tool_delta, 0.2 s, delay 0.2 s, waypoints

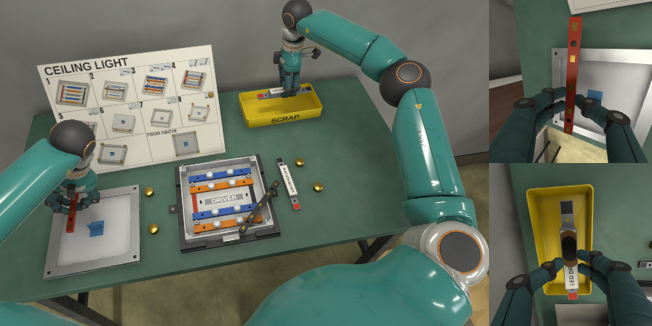R 130 635 736, 0 100 4, 22 4 -97, 18, tips 0 -18 145, 12 17 147, -12 17 146. L -387 657 350, -37 93 -7, 91 38 18, 8, tips 0 13 145, 12 -12 146, -12 -12 145. Base. Camera 738, 1 81 59, 100 -1 0

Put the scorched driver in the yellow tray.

R510490513501500500485t500515494i500487495m500489496 L500501500499501500492t500472484i500524488m500523489 B500500500
